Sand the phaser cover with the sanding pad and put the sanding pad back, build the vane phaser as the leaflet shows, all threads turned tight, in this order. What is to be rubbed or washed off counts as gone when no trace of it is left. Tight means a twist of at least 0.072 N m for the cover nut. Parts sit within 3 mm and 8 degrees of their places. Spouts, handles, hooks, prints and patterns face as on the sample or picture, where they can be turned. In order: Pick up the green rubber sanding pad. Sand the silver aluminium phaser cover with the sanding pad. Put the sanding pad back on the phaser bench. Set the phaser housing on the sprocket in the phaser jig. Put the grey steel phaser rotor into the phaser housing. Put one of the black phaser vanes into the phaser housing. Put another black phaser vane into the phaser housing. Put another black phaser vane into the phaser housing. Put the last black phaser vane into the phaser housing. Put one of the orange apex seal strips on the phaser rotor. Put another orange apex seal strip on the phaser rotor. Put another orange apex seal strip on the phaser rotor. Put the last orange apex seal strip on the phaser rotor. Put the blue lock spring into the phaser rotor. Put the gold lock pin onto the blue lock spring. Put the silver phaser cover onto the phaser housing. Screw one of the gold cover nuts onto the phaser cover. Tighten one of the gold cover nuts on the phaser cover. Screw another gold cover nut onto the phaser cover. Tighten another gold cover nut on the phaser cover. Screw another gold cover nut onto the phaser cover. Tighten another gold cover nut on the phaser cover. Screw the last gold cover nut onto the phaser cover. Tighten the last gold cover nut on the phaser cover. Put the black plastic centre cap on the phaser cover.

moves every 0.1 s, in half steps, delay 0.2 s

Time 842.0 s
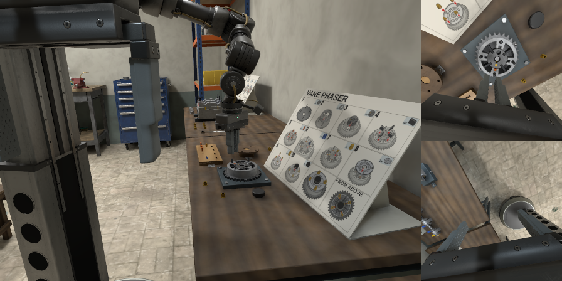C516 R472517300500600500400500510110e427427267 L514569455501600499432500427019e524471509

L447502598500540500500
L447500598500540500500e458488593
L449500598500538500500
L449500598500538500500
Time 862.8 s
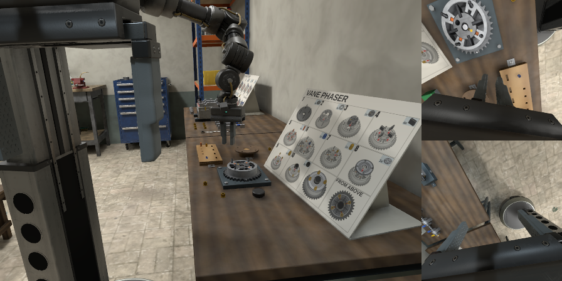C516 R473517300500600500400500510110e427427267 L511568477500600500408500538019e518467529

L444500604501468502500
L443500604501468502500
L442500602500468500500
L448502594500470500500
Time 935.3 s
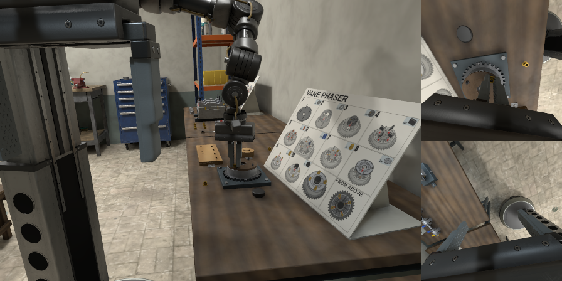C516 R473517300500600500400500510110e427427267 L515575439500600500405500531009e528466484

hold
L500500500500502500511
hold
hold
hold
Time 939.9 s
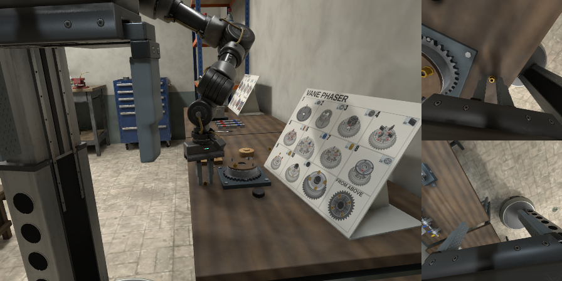C516 R473517300500600500400500510110e427427267 L492587436500600500406500467021e520485480

hold
L501500502500500500497
hold
L500500500500500500497
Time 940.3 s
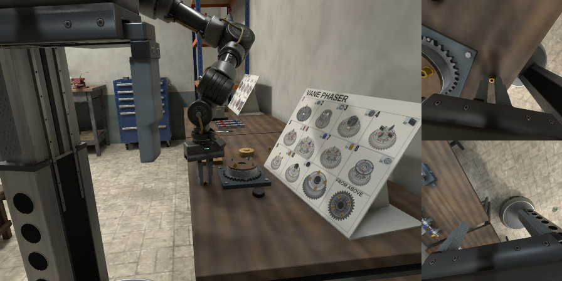C516 R473517300500600500400500510110e427427267 L492587436500600500406500467015e520485480

hold
L498500501500500500497
hold
hold
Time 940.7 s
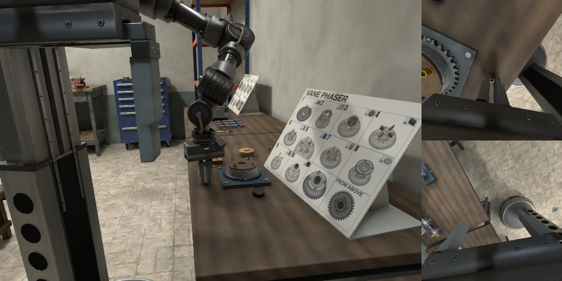C516 R473517300500600500400500510110e427427267 L492587436500600500406500467009e520485480

L500500500
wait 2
L500490500
L502476499500496500500
L507456502500484500500
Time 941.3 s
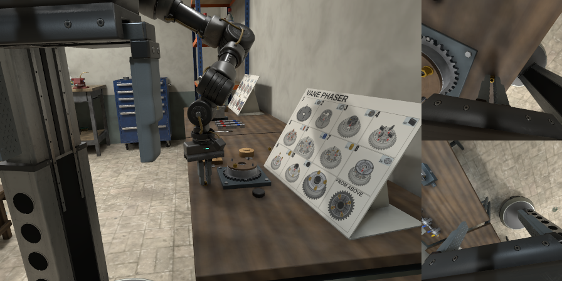C516 R473517300500600500400500510110e427427267 L492587436500600500406500467009e520485480

L511444502500468500500
L518444502500448500500
L520454504500434500500
L525464504500426500500
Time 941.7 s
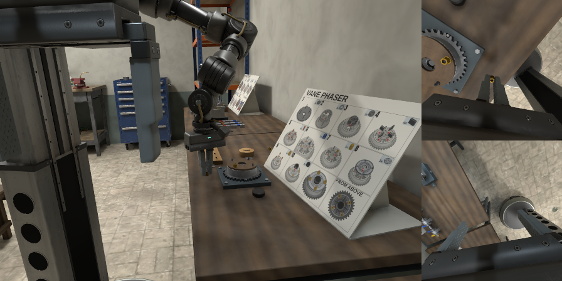C516 R473517300500600500400500510110e427427267 L494578436500600500412500453009e522480482

L527472504500422500500e508484516
L525480504500422500500e505488515
L524486502500424500500
L525490504500426500500
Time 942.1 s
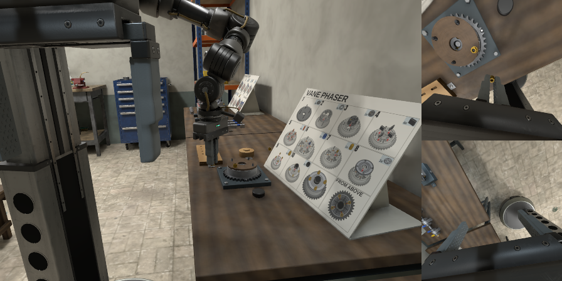C516 R473517300500600500400500510110e427427267 L499571437500600500447500415009e524477486

L525492504500424500500
L525492504500424500500e502496512
L525494504500424500500e507482502
L525496504500424500500e508482504
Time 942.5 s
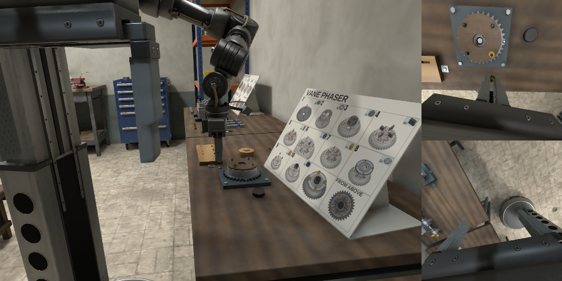C516 R473517300500600500400500510110e427427267 L504569437500600499498499400009e525476489

L526496502500422500500e503492508
L525498504500424500500
L525500504500424500500
L525500504500424500500
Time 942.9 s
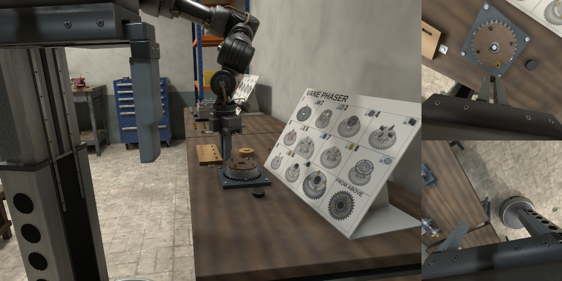C516 R473517300500600500400500510110e427427267 L509568438500600500550500413009e526474490

L525500504500426500500e502494506
L525500504500426500500e507482502
L524500502500424500500
L524498502500422500500
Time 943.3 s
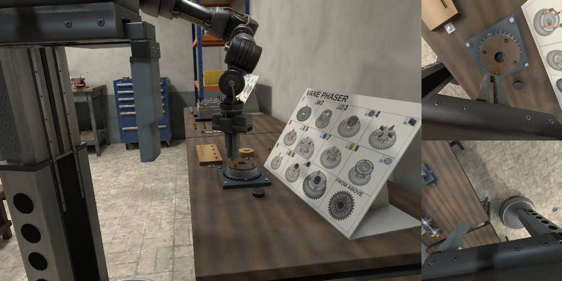C516 R473517300500600500400500510110e427427267 L514568439500600500587500450009e525475493

L525500504500424500500
L525500504500424500500
L525500504500424500500e498504507
L525500504500424500500e504490501
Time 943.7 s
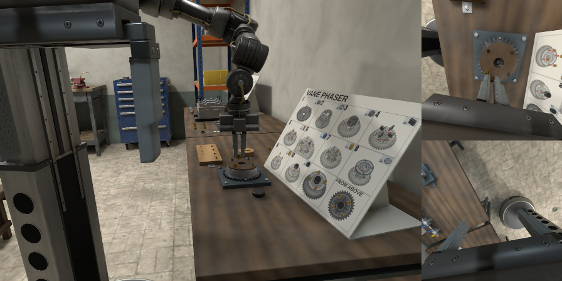C516 R473517300500600500400500510110e427427267 L519568439500600500600500502009e525474494

L526500502500422500500e504488501
L524500502500424500500e499498504
L525500504500426500500e496508508
L525504504500428500500e496512506
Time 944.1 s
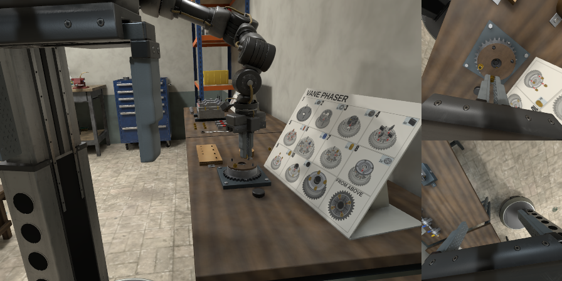C516 R473517300500600500400500510110e427427267 L524568440500600500585500553009e525474495

L520510504500436500500e495514504
L513516502499458498500
L505520502499482498500
L500514500500496500500
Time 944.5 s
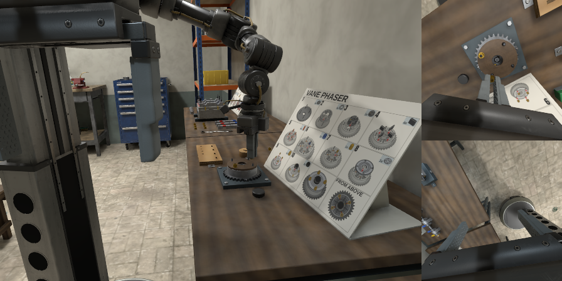C516 R473517300500600500400500510110e427427267 L529569440500600500551500586009e525476496

hold
L500500500500500500500
hold
hold
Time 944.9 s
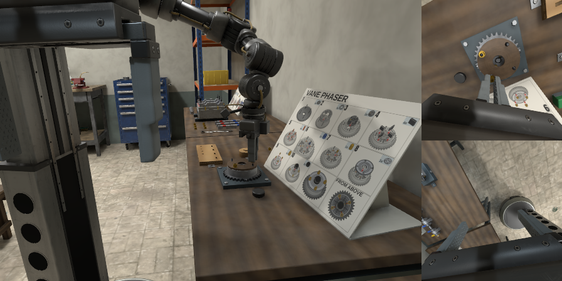C516 R473517300500600500400500510110e427427267 L529572440500600500547500588009e524478495

L500500500
L500502500
L499504498
L499508498
L500510500
L500510500
L500508500
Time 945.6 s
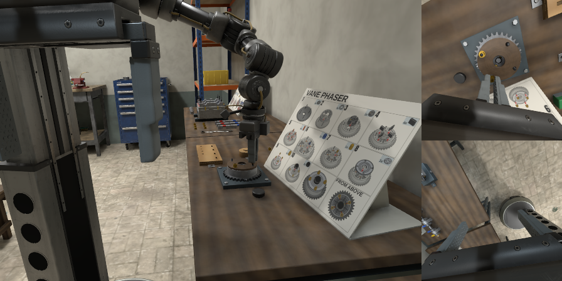C516 R473517300500600500400500510110e427427267 L529573440500600500547500588009e523478495

hold
L500500500
hold
hold
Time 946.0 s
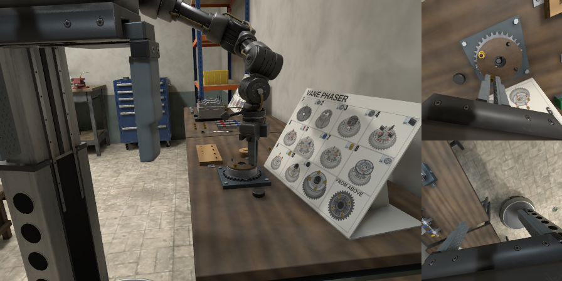C516 R472517300500600500400500510110e427427267 L529574440500600500547500588009e523479495

hold
hold
L500502500500548500495
L500504500500598500500
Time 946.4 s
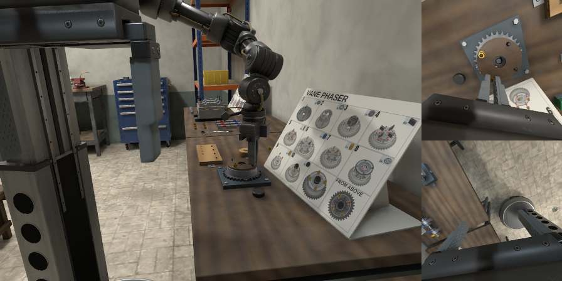C516 R473517300500600500400500510110e427427267 L529574440500600500547500588009e523479495

L500504500500622500500e513472487
L500504500500624500500
L500504500500626500500
L500504500500626500500e511470483
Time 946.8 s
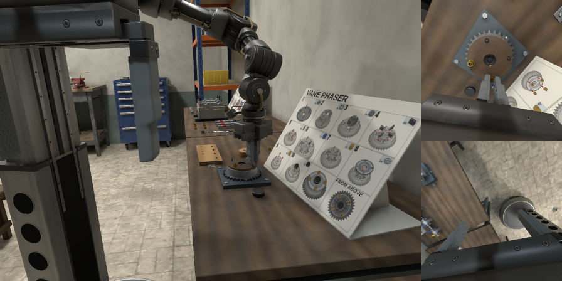C516 R472517300500600500400500510110e427427267 L529574440500600500590500543009e525476494

L500504500499624498500
L501504502499626498500
L501504502500626500500e511470475
L501504502500626500500
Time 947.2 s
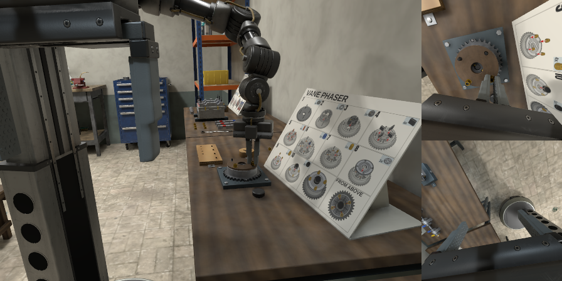C516 R472517300500600500400500510110e427427267 L529574440500600500591500458009e527470491

L503504501500624500500e505484484
L502504499499624498500e501500496
L502504499499624498500e501500496
L502504499499626498500e499502498
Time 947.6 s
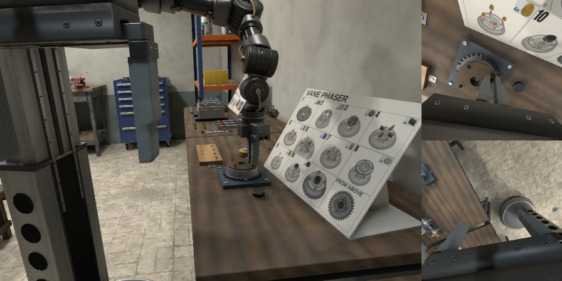C516 R472517300500600500400500510110e427427267 L529574440499600500526500403009e529464487

L502504499500624500500e498504501
L502504499500618500500e498504501
L502504499500592500500
L502504499499562498500e499506503
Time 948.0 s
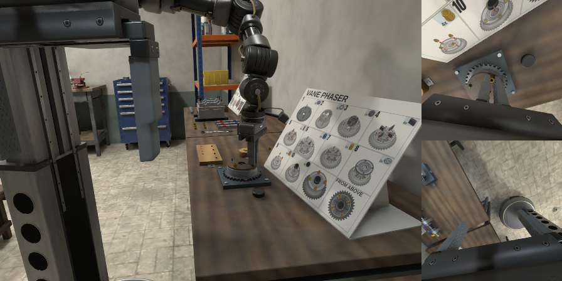C516 R472517300500600500400500510110e427427267 L529574440500600500442500418009e529464487

L502504499499546498500
L502504499498542501500
L502504499500542500500
L502504499500546500500e498508505
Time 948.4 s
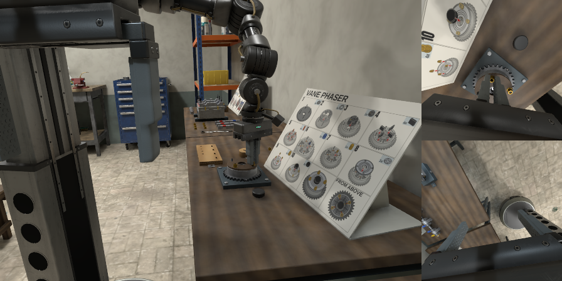C516 R472517300500600500400500510110e427427267 L529574440500600500413500452009e529464487

L502504499500572500500
L502504499498604501500e499506503
L502504499500622500500e499506503
L500504500500622500500e499506503
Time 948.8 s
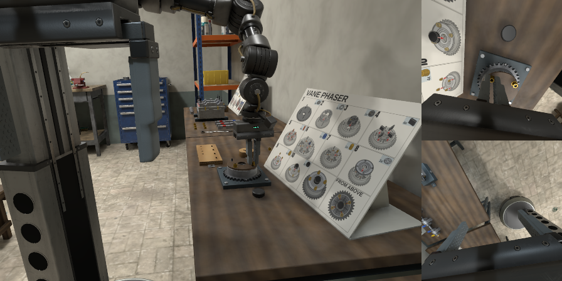C516 R472517300500600500400500510110e427427267 L529574440500600500400500493009e529464487

L500504500500624500500
L500504500500626500500
L500504500500626500500
L500504500500616500510
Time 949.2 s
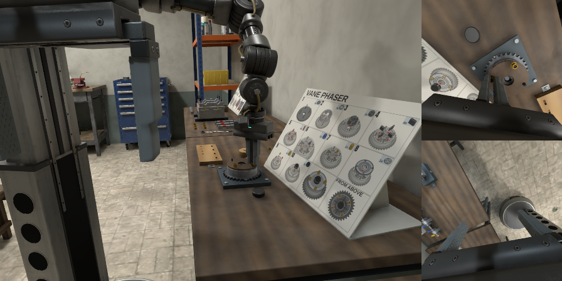C516 R472517300500600500400500510110e427427267 L529574440500600500430500572009e529463486

L500504500500576500507e503478472
hold
hold
L500500500500492500500
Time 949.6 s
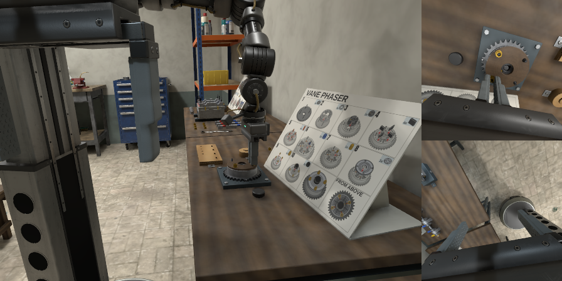C516 R472517300500600500400500510110e427427267 L529574440500600500489500599016e530457481

L500498500500454500500
L498498501500410500500
L498500501500386500500e493540536
L500500500500380500500e489550542
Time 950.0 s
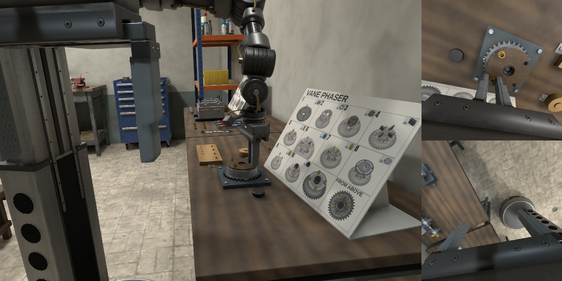C516 R473517300500600500400500510110e427427267 L529574440500600500470500595016e530458481

L501500502500382500500
L501500502500380500500
L500500500500382500500
L500500500500382500500
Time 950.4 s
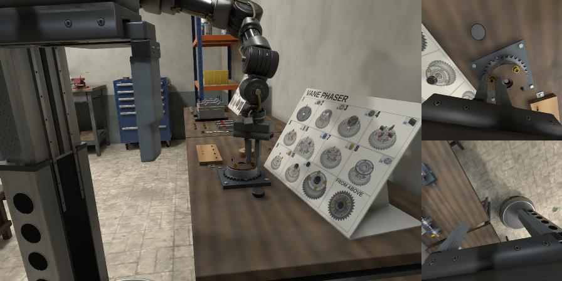C516 R473517300500600500400500510110e427427267 L529574440500600500409500541016e528466488

L500500500500380500500
L500500500500380500500
L500500500500380500500e492520509
L500500500500380500500
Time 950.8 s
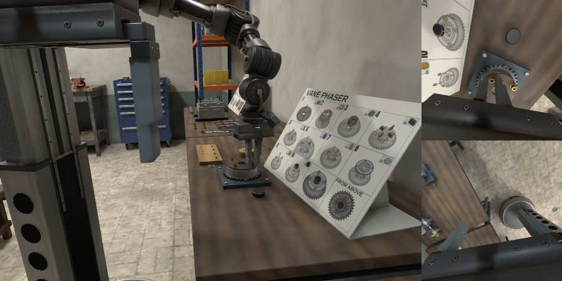C516 R473517300500600500400500510110e427427267 L529574440500600500408500461016e526472492

L499500498500380500500
L498502501500380500500
L500500500500380500500
L501500502500380500500e489520506
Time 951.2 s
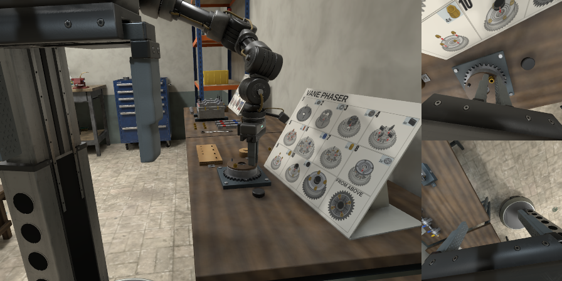C516 R473517300500600500400500510110e427427267 L529574440500600500468500405016e524477494

L500500500500380500500
L500500500500382500500e499502498
L498500501500382500500e502498499
L500498500500380500500e505492496
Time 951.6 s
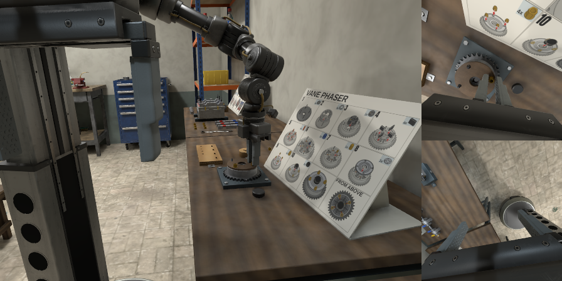C516 R473517300500600500400500510110e427427267 L529574440500600499549499413016e522482496

L498500501501382502500e499502498
L500500500500380500500e501498497
L500500500500380500500e498504501
L500500500500378500500e502498499
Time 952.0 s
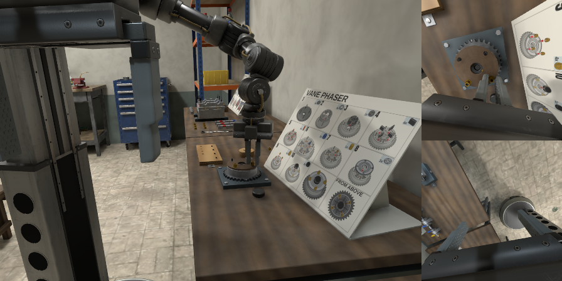C516 R473517300500600500400500510110e427427267 L529574440500600500597500477016e522482496

L500500500500380500500e500500500
L500500500500380500500e502496499
L500500500500382500500
L500500500500380500500
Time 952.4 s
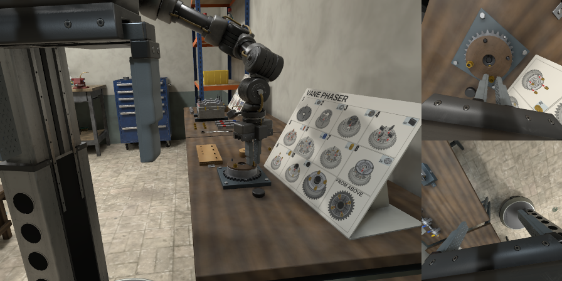C516 R473517300500600500400500510110e427428267 L529574440500600500582500558016e522482496

L498500501498380501500e487522506
L501500502498388501484
L501500502500428500500
L500500500500470500500
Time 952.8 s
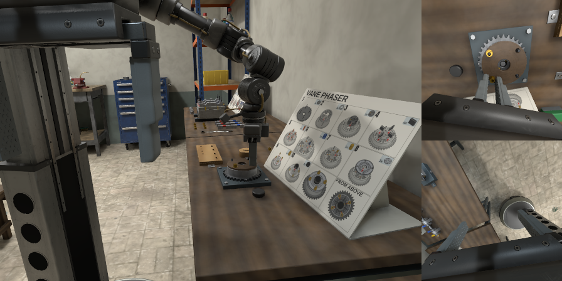C516 R473517300500600500400500510110e427427267 L529574440500600500512500599016e520485496

hold
L500500500500500500500
hold
hold
L500500500500550500500
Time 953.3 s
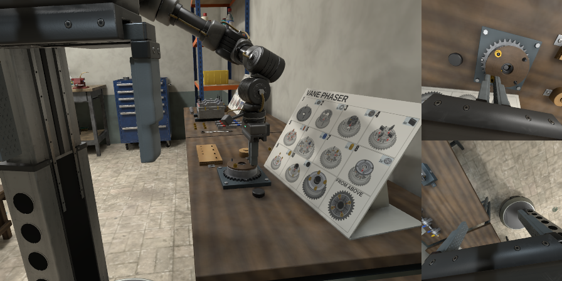C516 R473517300500600500400500510110e427427267 L529574440500600500489500599009e519486497

L500500500500600500500
L500500500500624500500
L498500501500624500500e516470492
L498500501500626500500
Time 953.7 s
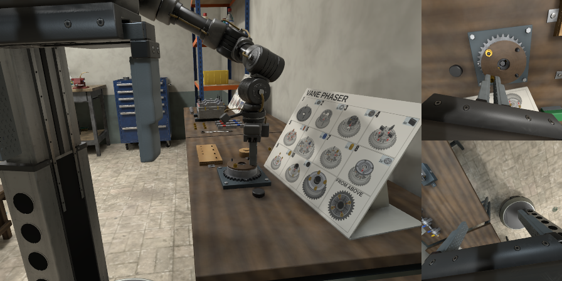C516 R473517300500600500400500510110e427427267 L529574440500600500533500594009e520485496

L500500500500626500500
L500500500502626499500
L501500502502626499500e514468487
L501500502500626500500
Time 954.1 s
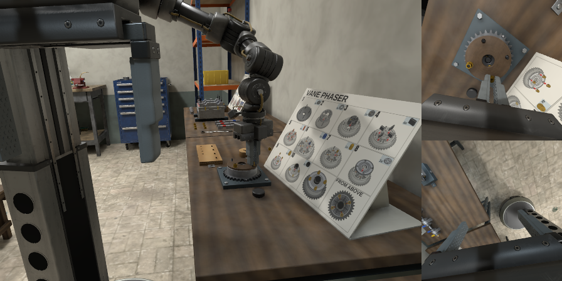C516 R473517300500600500400500510110e427427267 L529574440500600499594500535009e523479495

L501500502500620500500
L501500502500594500500
L501500502499562498500e508480491
L501500502499546498500
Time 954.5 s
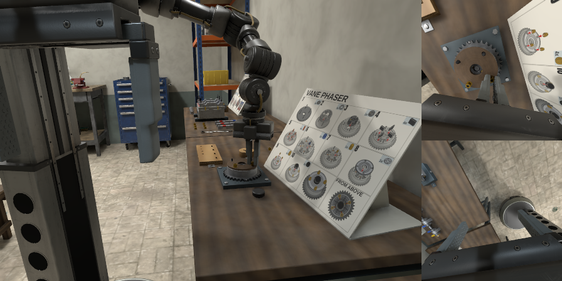C516 R472517300500600500400500510110e427427267 L529574440499600500588500452009e526473493

L503500501500542500500
L503500501502542499500
L503500501502548499500
L503500501499574498500
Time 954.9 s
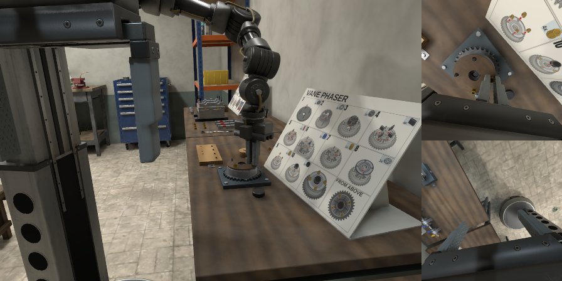C516 R472517300500600500400500510110e427427267 L529574440499600499567500426009e527470491

L503500501499604498500
L503500501499622498500
L502500499500624500500e506480485
L502500499500626500500e502492493
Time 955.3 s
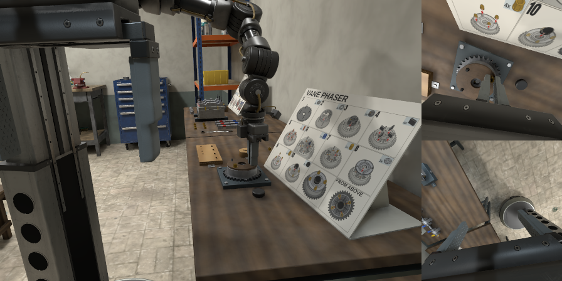C516 R472517300500600500400500510110e427427267 L529574440500600500515500401009e528467489

L502500499499628498500e501498497
L502500499499626498500e500500500
L502500499500626500500e500500500
L502500499500626500500e500498500
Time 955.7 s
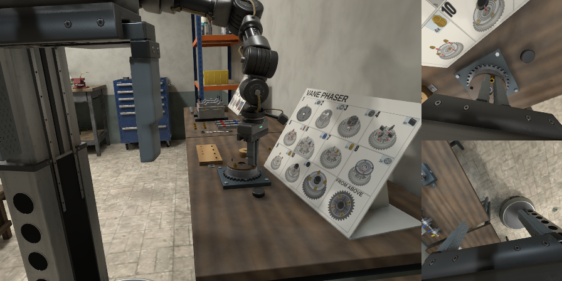C516 R473517300500600500400500510110e427427267 L529574440500600500433500426009e529464487

L502500499500626500500e500498500
L501500497500626500500e499502503
L501500497500626500500e499500504
L499500498498626501500e501498502
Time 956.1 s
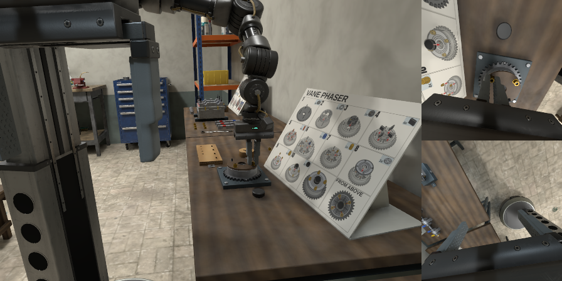C516 R472517300500600500400500510110e427427267 L529574441500600500400500506009e529464486

L499500498500626500500
L499500498500626500500
L499500498500618500510
L499500498500576500507
